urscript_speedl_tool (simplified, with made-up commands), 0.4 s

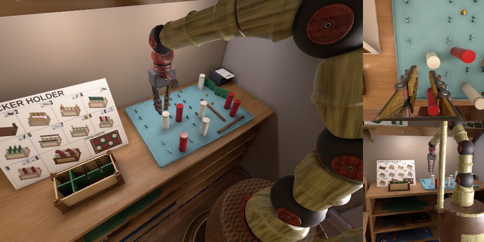R -49 486 547, -1 100 -1, 81 2 58, 24. Base. Camera 1458, 5 72 69, 100 -7 0

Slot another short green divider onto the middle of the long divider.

speedl(in_tool([0.062, 0.275, -0.004, 0.00, 0.00, -0.05]), a=5)
rq_move(209)
set_base([0.000, 0.000, 0.000])
